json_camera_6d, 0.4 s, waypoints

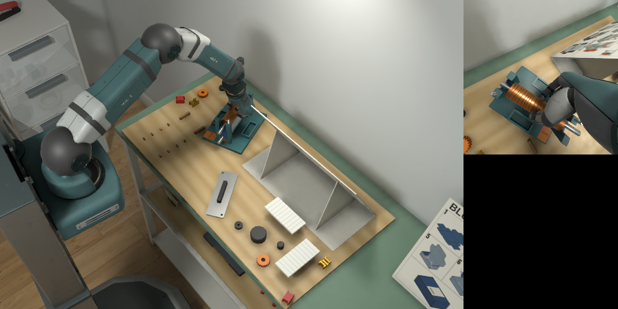R 11 -152 1857, -39 17 90, 74 64 20, 16, tips 14 26 124, 15 70 125, 7 45 63. Base. Camera 1467, -2 -62 -78
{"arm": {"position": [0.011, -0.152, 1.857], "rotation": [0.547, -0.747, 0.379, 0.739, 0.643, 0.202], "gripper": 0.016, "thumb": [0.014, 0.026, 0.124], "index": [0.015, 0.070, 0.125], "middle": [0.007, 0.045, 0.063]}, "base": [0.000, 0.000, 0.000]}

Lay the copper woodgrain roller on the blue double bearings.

{"arm": {"position": [0.012, -0.145, 1.865], "rotation": [0.553, -0.742, 0.378, 0.733, 0.649, 0.202], "gripper": 0.001, "thumb": [0.019, 0.068, 0.104], "index": [0.023, 0.026, 0.103], "middle": [0.007, 0.045, 0.063]}, "base": [0.000, 0.000, 0.000]}
